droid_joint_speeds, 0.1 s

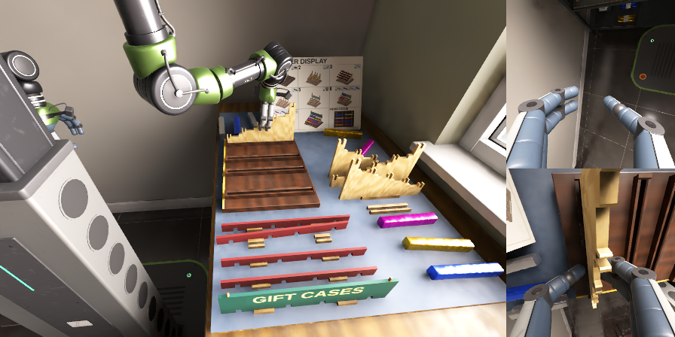R joints 52 -1 96 28 -81 128, 345 -495 109, -16 11 -98, -99 -2 16, 18, tips 0 -17 144, 12 18 147, -12 18 147. L joints -16 -28 119 10 -104 15, 303 140 111, 42 -11 -90, -91 -2 -42, 36, tips 0 27 146, 12 -26 147, -12 -26 147. Torso joints 819. Base. Camera -401 -386 523, 77 -7 -64, -9 -100 1

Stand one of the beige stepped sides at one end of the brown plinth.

[0.02, -0.06, 0.51, -0.14, -0.17, 0.13, 0.85, 0.000, 0.000, 0.000, 0.000, 0.000, 0.000, 0.000, 0.000, 0.000, 0.00, 0.00, 0.00, 0.00, 0.00, 0.00, 0.71, 0.000, 0.000, 0.000, 0.000, 0.000, 0.000, 0.000, 0.000, 0.000, 0.000, -0.001, 0.003, 0.01]
